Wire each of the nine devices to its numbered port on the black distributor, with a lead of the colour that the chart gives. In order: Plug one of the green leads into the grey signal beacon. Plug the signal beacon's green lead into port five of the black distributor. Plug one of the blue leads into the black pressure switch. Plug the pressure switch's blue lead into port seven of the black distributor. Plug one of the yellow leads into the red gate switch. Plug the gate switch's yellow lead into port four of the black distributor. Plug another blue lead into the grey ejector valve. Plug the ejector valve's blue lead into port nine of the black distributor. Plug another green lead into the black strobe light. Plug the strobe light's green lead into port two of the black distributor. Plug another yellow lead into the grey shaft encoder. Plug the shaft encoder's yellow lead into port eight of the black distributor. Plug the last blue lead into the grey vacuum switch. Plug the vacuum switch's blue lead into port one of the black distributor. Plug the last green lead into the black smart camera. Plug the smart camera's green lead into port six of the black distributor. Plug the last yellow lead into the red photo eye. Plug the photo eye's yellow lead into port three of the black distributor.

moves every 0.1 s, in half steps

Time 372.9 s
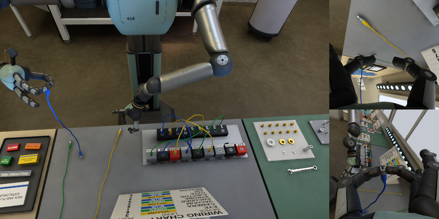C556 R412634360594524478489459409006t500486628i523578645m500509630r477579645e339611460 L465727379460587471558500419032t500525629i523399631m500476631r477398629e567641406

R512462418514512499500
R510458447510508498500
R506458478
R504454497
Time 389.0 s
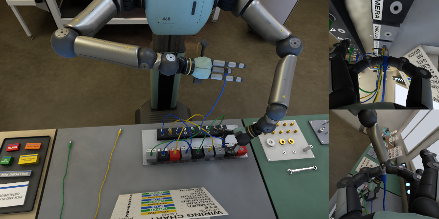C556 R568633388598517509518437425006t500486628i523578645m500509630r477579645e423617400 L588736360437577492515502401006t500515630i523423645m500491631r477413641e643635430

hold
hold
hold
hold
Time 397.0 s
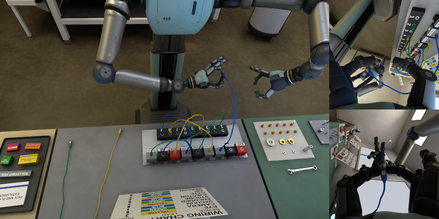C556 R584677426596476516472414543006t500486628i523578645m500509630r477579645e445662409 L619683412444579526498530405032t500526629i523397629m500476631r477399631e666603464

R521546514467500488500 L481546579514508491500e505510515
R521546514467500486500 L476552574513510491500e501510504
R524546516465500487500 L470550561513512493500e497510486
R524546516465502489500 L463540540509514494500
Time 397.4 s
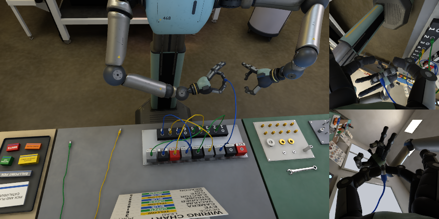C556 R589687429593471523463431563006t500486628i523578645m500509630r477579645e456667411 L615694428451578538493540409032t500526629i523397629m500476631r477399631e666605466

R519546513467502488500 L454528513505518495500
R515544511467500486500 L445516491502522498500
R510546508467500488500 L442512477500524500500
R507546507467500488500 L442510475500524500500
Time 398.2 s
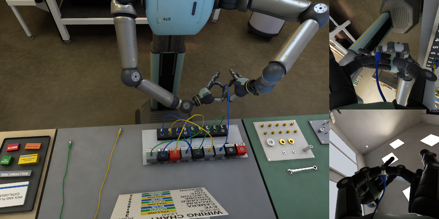C556 R594706431587469537455473585006t500486628i523578645m500509630r477579645e472675418 L595701423467578553466542416032t500526629i523397629m500476631r477399631e654605439

L498498502500500500500
hold
hold
hold
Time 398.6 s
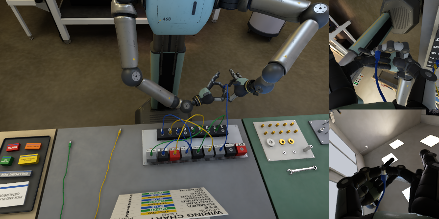C556 R594706432588469537455474585006t500486628i523578645m500509630r477579645e472675418 L595701423467578553466542416032t500526629i523397629m500476631r477399631e654605438

hold
R498498500
hold
L498498500
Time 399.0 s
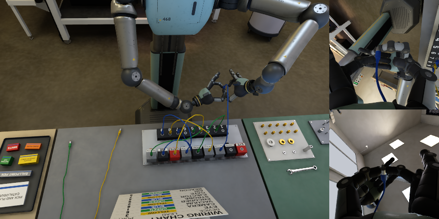C556 R594706431588469537455473585006t500486628i523578645m500509630r477579645e472675418 L595701423467578553466542416032t500526629i523397629m500476631r477399631e654605438

hold
R498498500
hold
L494502511
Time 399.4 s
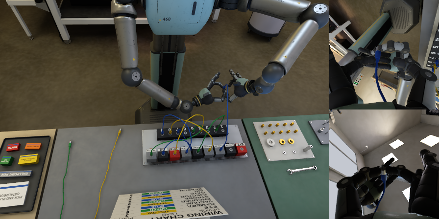C556 R594706431588469537455473585006t500486628i523578645m500509630r477579645e472675418 L595701422467578553466542416032t500526629i523397629m500476631r477399631e654605438

L491506524498502498500
L488510533
L487510535497502496500
L489508527e500500502
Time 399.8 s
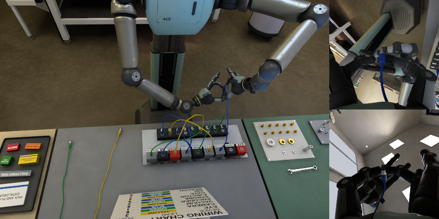C556 R594706431588469537455473585006t500486628i523578645m500509630r477579645e472675418 L593703428469579552466542416032t500526629i523397629m500476631r477399631e655606440

L493502514500502498500
hold
hold
Lt500496500m500504500r500498498
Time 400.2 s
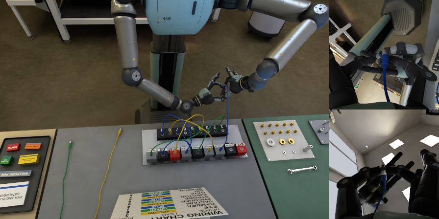C556 R594707431588469537455473585006t500486628i523578645m500509630r477579645e472675418 L592704430470580552465542416032t500526629i523397629m500476631r477399631e655606440

Lt500495500m500505500
Lt500495500m500505500
Lt500496500m500505500
Lm500505500
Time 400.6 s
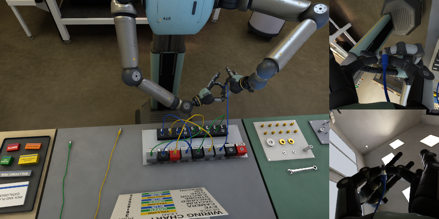C556 R594706431588469537455473585006t500486628i523578645m500509630r477579645e472675418 L592704430470580552465542416023t500521629i523397629m500481631r477400631e655606440

Lt500498500m500505500
Lt500497500m500505500
Lt500496500m500505500
Lt500496500m500505500
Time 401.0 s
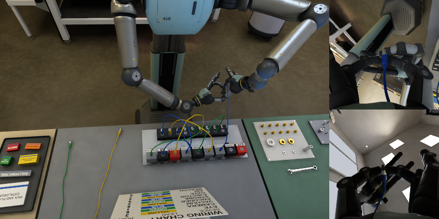C556 R594706431588469537455473585006t500486628i523578645m500509630r477579645e472675418 L592704430470580552465542416014t500519629i523397629m500487631r477400631e655606440

Lt500496500m500505500
Lt500496500m500505500
Lt500498498i500501501m500505497r500498498
Lt500491494i500504504m500515490r500501500
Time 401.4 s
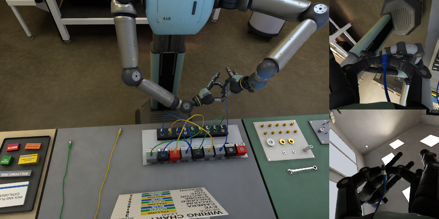C556 R594707431588469537455473585006t500486628i523578645m500509630r477579645e472675418 L592704430470580552465542416009t500516630i523397629m500489632r477400631e655606440

Lt500485489i500506505m500523481r500504503
Lt500484489i500506505m500525480r500506505
Lt500483489i500508506m500526480r500505504
Li500506504r500504503
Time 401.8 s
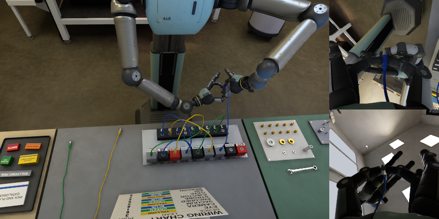C556 R594706431588469537455473585006t500486628i523578645m500509630r477579645e472675418 L592704430470580552465542416007t500515628i523407637m500490630r477407637e655606440

hold
Li500501500r500503502
Rt500507496m500485490
Rt500501500m500499500
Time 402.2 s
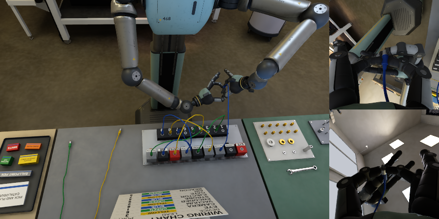C556 R594706431588469537455473585006t500486628i523578645m500509630r477579645e472675418 L592704430470580552465542416007t500515629i523415643m500490631r477411640e655606440

Rt500499500m500500501
Rm500501500 Li500496497m500527479r500501501
Rt500499499
Rm500500499
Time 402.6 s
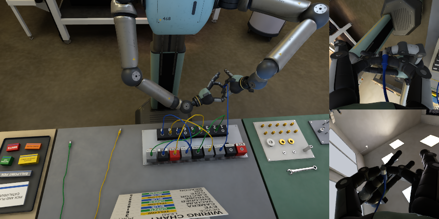C556 R594707431588469537455473585010t500483628i523578645m500511631r477579645e472675418 L592704430470580552465542416007t500515629i523416643m500490631r477412640e655606440

Rt500495500i500502499m500504499r500502499
Rt500492500i500512494m500510499r500512493
Rt500491501i500517491m500511500r500517490
Rt500495501i500514492m500506501r500517489
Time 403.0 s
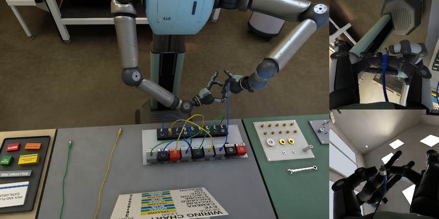C556 R594706431588469537455473585026t500477628i523591639m500520630r477591638e472675418 L592704430470580552465542416007t500515629i523416643m500490631r477413641e655606440

Rt500500501i500513491r500512492
Rr500506495
R490506500i500508494
R477520498t500502500r500504496
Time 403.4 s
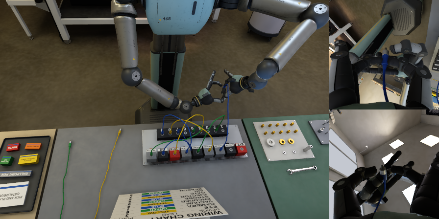C556 R593708431588469537455473585026t500477629i523600631m500520631r477600632e472675419 L592704430470580552465542416007t500515629i523417643m500490631r477413641e655606440

R462530493
R448530486i500502498
R439530482
R439530480i500503497
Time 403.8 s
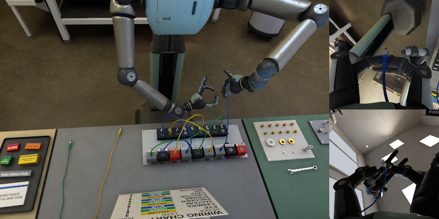C556 R582715427588469537455473585025t500478629i523600631m500520631r477602629e466678421 L592704430470580552465542416007t500515629i523417643m500490631r477413641e655606440

R452524485
R476510495
R494500501
hold
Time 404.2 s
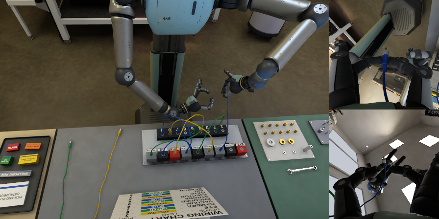C556 R577717426588469537455473585025t500478629i523600631m500520631r477602629e463679422 L592704430470580552465542416007t500515629i523417643m500490631r477413641e655606440

hold
hold
R463502497498510511500t500498500m500502500
R427504494497520523500e412444448
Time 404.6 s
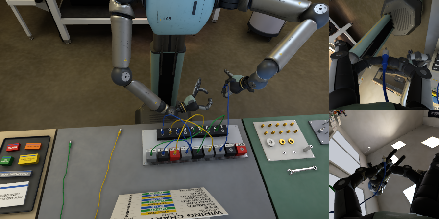C556 R573718425591474533461472588026t500478629i523600631m500521631r477602629e460677421 L592704430470580552465542416007t500515629i523417643m500490631r477413641e655606440

R407506492496524529500e392432450
R409506494498524529500e389442476 L496498503500500500500
R413506493498524529500e385450499
R417504494495524527500e391456516
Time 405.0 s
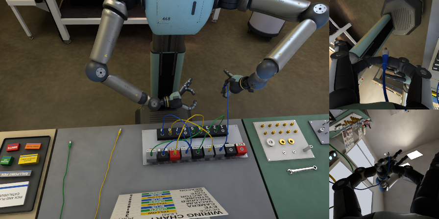C556 R554720423599496515485468593028t500476629i523600631m500522631r477602629e435664414 L592704430470579553465542416007t500515629i523417643m500490631r477413641e655606440

R417506494495524527500e394460530
R415508495498522529500e398462541
R415506495498522529500
R415506493497524527500e417458545
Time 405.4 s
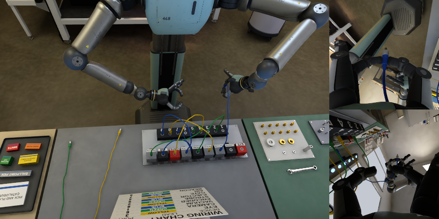C556 R536722420598518497509470595028t500476629i523600631m500522631r477602629e413655422 L592704430469579552465542416007t500515629i523417643m500490631r477413641e655606440

R417506492497524527500e425462552
R417508494498524529500
R419506494496524529500
R417508494498524529500
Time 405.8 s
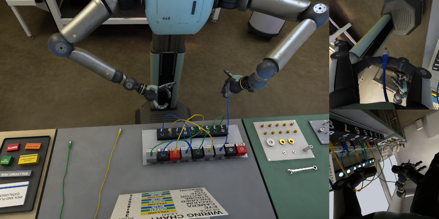C556 R517724418590538478532476592028t500476629i523600631m500522631r477602629e398646433 L592704430470580552465542416007t500515629i523417643m500490631r477413641e655606440

R419508494499524527500e450466557
R419508494499524527500
R417506494503524526500
R419506494509524525500 L502504500498498500500
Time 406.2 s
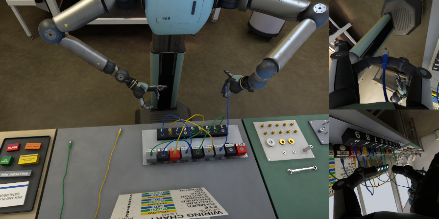C556 R499726416575555464552483584028t500476629i523600631m500522631r477602629e388638444 L592704430469580552465542416007t500515629i523417643m500490631r477413641e655606440

R419508494513524522500 L512530487488490502500t500484490m500527478r500498499
R419506494517524521500 L522558477478482504500
R420506496520524520500 L530570476475480507500e530542555
R422506495522524518500 L530570476473478508500
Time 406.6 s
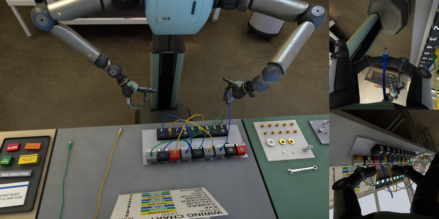C556 R481728415558571461569482570028t500476629i523600631m500522631r477602629e382628453 L596716425461585536475528407007t500515629i523417643m500490631r477411640e660611448

R419506494522524518500 L529570474473478506500
R417506492522524518500 L527570470473478506500
R417508492522524520500 L522564467475480505500
R417508492522524520500 L515554462480484504500
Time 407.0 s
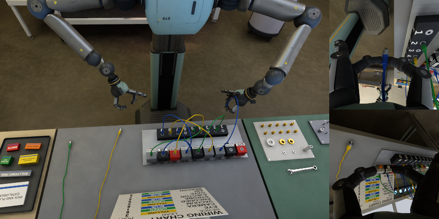C556 R463730413541584465583483553028t500476629i523600631m500522631r477602629e379620461 L601731417453587514489510401007t500515629i523417643m500490631r477411640e663618457

R417506492522524518500 L505540454486490503500
R414506491522524518500 L497530445490494502500
R416508490522524520500 L490522441
R417510492522524520500 L486516440
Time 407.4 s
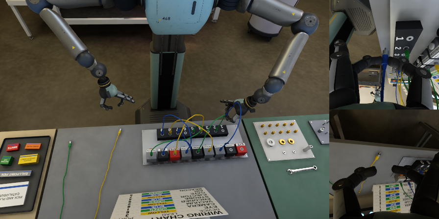C556 R444732411522594473593488535028t500476629i523600631m500522631r477602629e378617464 L601738405452587507493504400007t500515629i523417643m500490631r477411640e660622451

R419508492522524518500 L484510442
R417508492522526520500 L487508447
R419508492522524520500 L490504453
R425506493522522518500 L494500460
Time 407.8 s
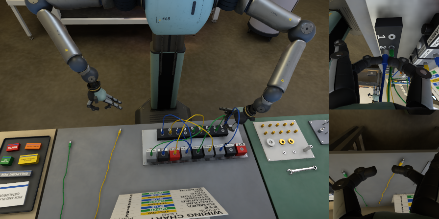C556 R425734409505599487599497516028t500476629i523600631m500522631r477602629e379617461 L598740393452587507493504400007t500515629i523417643m500490631r477411640e655625442

R452504495515514511500 L496498478
R486500501505506505500 L499498494
hold
R503498504
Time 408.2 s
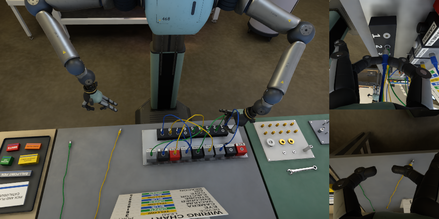C556 R421734409501600491599500511028t500476629i523600631m500522631r477602629e379617459 L598740391452587507493504400007t500515629i523417643m500490631r477411640e653625440

hold
hold
R502502502 L502500502
R504502501 Le497494495
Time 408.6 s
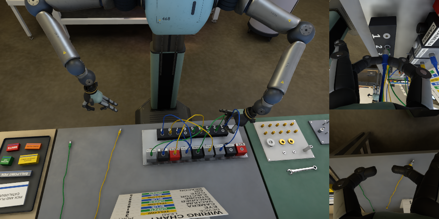C556 R422735409501600491599500511028t500476629i523600631m500522631r477602629e379618459 L598740391452587507493504400007t500515629i523417643m500490631r477411640e653625440

hold
L500498502
hold
hold
R500498502 L502520502m500527477
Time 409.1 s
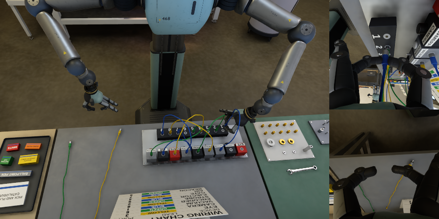C556 R422735409501600491599500511028t500476629i523600631m500522631r477602629e379618458 L598740391452587507493504400007t500515629i523417643m500490631r477411640e653624439

L505538503500498498500
L503536504
L502522502
L500514502
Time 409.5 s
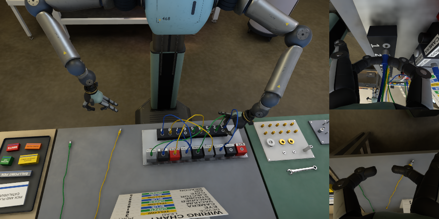C556 R422735409501600491599500511028t500476629i523600631m500522631r477602629e379618458 L599747391453588507494504400007t500515629i523417643m500490631r477411640e651628438

L500510502
L500510502
L500512502
L503516504
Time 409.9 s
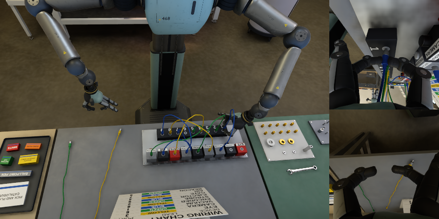C556 R422735409501600491599500511028t500476629i523600631m500522631r477602629e379618458 L599749392452588506494504400007t500515629i523417643m500490630r477411640e651629437

L505518503
L505522505
L505524505
L505518505
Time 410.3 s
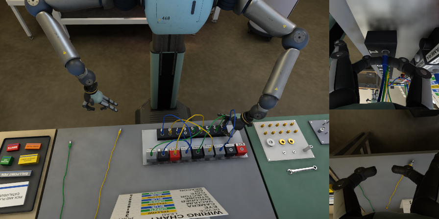C556 R422735409501600491599500511028t500476629i523600631m500522631r477602629e380618458 L599751391452588506493504400007t500515628i523417643m500490630r477411640e650631437

Lt500483489m500527480
hold
hold
L505512505
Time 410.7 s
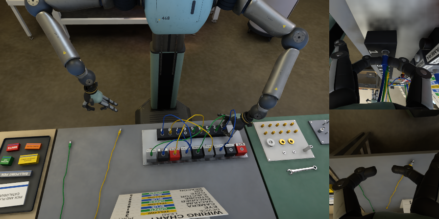C556 R422735409501600491599500511028t500476629i523600631m500522631r477602629e380618458 L599751391452588506493503400007t500515628i523417643m500490630r477411640e650631437

L505506503
L503502504
L500498502
hold
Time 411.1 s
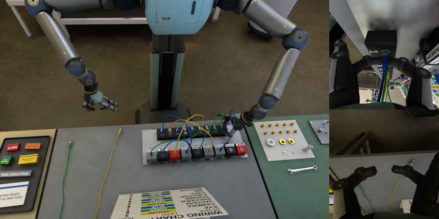C556 R422735409501600491599500511028t500476629i523600631m500522631r477602629e379618458 L599751391453588507494504400007t500515628i523417643m500490630r477411640e650631437

L500498502
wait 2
Lt500491495i500497498m500515491
Lt500500499i500499500m500501500
L500498502t500501500m500499500
hold
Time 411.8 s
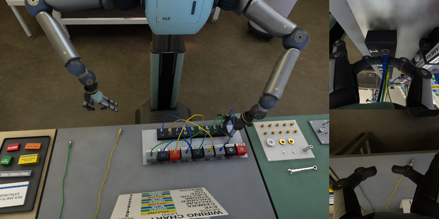C556 R422735409501600491599500511028t500476629i523600631m500522631r477602629e379618458 L599750391453588507494504400009t500516629i523417644m500489631r477411640e650630437

Lt500501500
Lt500501500m500499500r500499499
Lt500505500i500496497m500494500r500497498
Lt500509500i500489493m500490499r500492494
Li500486490r500491493
Lt500503500i500486490m500495500r500495496
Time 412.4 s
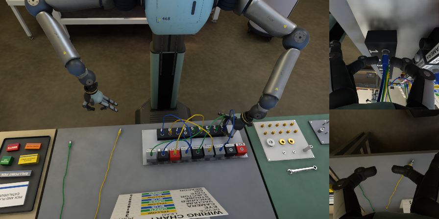C556 R422735409501600491599500511028t500476629i523600631m500522631r477602629e379618458 L599750391453588507494504400024t500523629i523408638m500481630r477406636e650630437

Lt500499500m500499500r500496497
Li500494495r500496497
L506488501m500501500
L518468498i500498498r500496496
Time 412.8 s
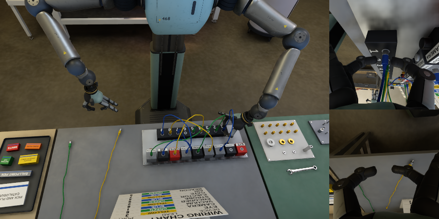C556 R422735409501600491599500511028t500476629i523600631m500522631r477602629e379618458 L599750391453588507494504400025t500522628i523399630m500480630r477403634e650630437

L526454499r500496496
L529450500i500499499
L533460510r500497498
L541472522r500498498
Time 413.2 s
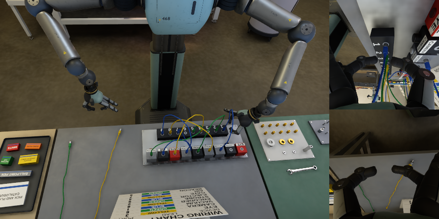C556 R422735409501600491599500511028t500476629i523600631m500522631r477602629e379618458 L605740392453588506494504400024t500522629i523398629m500480630r477403634e655624442

L535482542r500497497
L519490562500496500500r500496496
L503494575500494500500
L498494580500494502500e528490556
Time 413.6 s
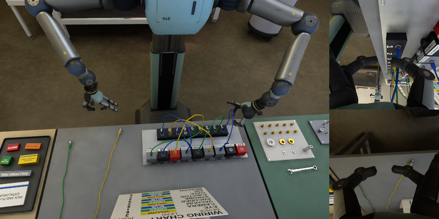C556 R422735409501600491599500511028t500476629i523600631m500522631r477602629e379618458 L610738403453588505496504400024t500522629i523397629m500480630r477399630e661622453

Re498498492 L496494580500494502500
L492494581500494500500
L495496564500494500500
L498498529
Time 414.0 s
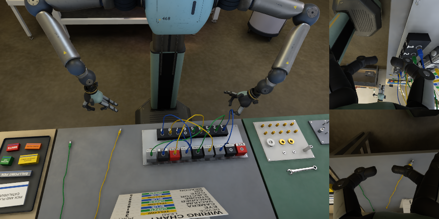C556 R422735409501600491599500511028t500476629i523600631m500522631r477602629e380617458 L608737419452588503501504400024t500522629i523397629m500480630r477398629e666619466

hold
L500500500
hold
B500496500
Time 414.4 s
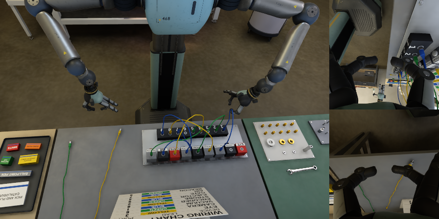C556 R422735408501600491599500511028t500476629i523600631m500522631r477602629e380617458 L608737420452588503501504400024t500522629i523397629m500480630r477398629e666619466

B500485500
B500471500
B500457500
B500448500
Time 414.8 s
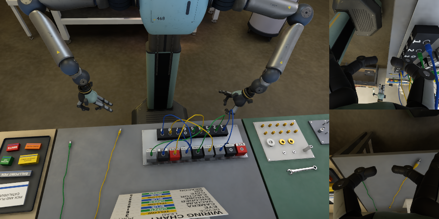C556 R412734408500600491599501511028t500476629i523600631m500522631r477602629e368617457 L598737419451587503501504400024t500522629i523397629m500480630r477398629e655619465

B500444500
B500445500
B500453500
B500466500
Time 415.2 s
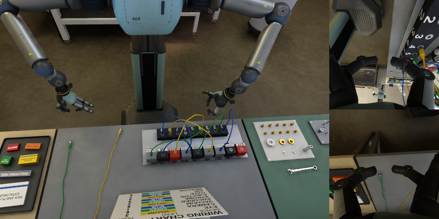C556 R387735405502600491599499511028t500476629i523600631m500522631r477602629e345617455 L573736417452588503501504400024t500522629i523397629m500480630r477398629e632619463

B500480500
hold
hold
hold
